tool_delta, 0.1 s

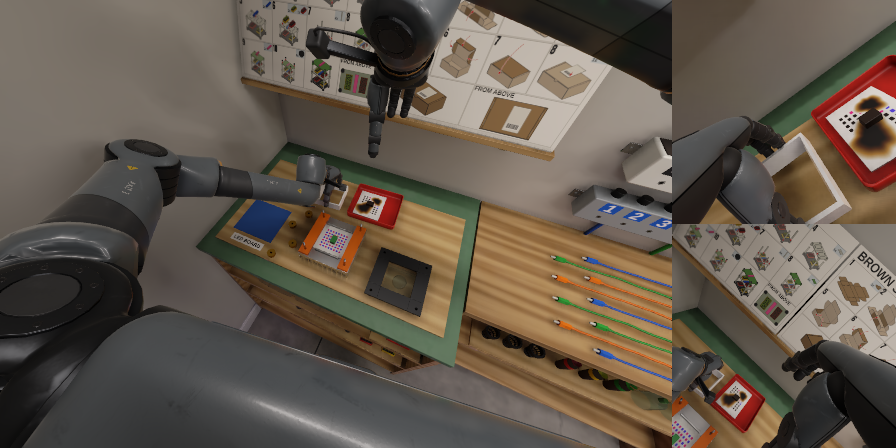R 77 259 377, 0 100 0, 27 0 96, 96, tips 17 -13 122, 29 106 123, 6 107 125, -18 107 121. L -15 640 566, 0 100 0, -32 0 -95, 90, tips 16 6 123, 28 -100 124, 6 -100 125, -13 -42 57. Base. Head 16 56. Camera 712, 0 83 56, 100 0 0

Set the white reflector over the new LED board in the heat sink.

R500500500 L508520461500500480485t501486502i499509502m500504500r500500500 B500500500 E500500
